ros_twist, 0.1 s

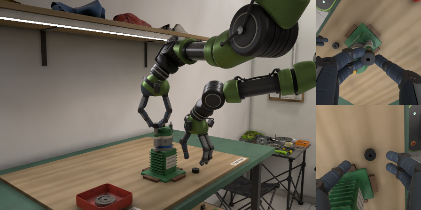R 571 -87 64, 0 0 -100, -99 12 0, 60, tips 0 -39 145, 12 38 147, -12 38 147. L 641 41 198, -2 -1 -100, 78 63 -3, 15, tips 0 18 145, 12 -14 146, -12 -14 146. Base. Camera 60 715 366, 64 -76 -12, -76 -65 0

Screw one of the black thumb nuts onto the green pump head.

right_twist: {linear: {x: 0.000, y: 0.000, z: 0.000}, angular: {x: 0.00, y: 0.00, z: 0.00}}
right_gripper: {position: 0.061}
right_thumb: {thumb_x: 0.000, thumb_y: 0.000, thumb_z: 0.000}
right_index: {index_x: 0.000, index_y: 0.000, index_z: 0.000}
right_middle: {middle_x: 0.000, middle_y: 0.000, middle_z: 0.000}
left_twist: {linear: {x: 0.000, y: 0.000, z: 0.000}, angular: {x: -0.02, y: -0.01, z: -1.63}}
left_gripper: {position: 0.000}
left_thumb: {thumb_x: 0.000, thumb_y: 0.000, thumb_z: 0.000}
left_index: {index_x: 0.000, index_y: 0.000, index_z: 0.000}
left_middle: {middle_x: 0.000, middle_y: 0.000, middle_z: 0.000}
cmd_vel: {linear: {x: 0.000, y: 0.000}, angular: {z: 0.00}}
